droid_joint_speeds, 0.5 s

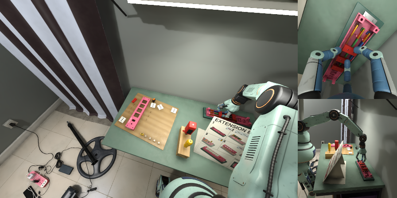R joints 19 60 67 3 47 -20, 602 -204 84, 2 1 -100, 100 -2 2, 37, tips 0 -26 147, 23 13 147, -23 13 147. Torso joints 319. Base. Camera 40 231 803, 58 17 -79, 29 -96 0

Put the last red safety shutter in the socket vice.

[0.00, -0.04, 0.02, 0.00, 0.02, 0.00, 0.74, 0.000, 0.000, 0.000, 0.000, 0.000, 0.000, 0.000, 0.000, 0.000, 0.000, 0.000, 0.000, 0.000]
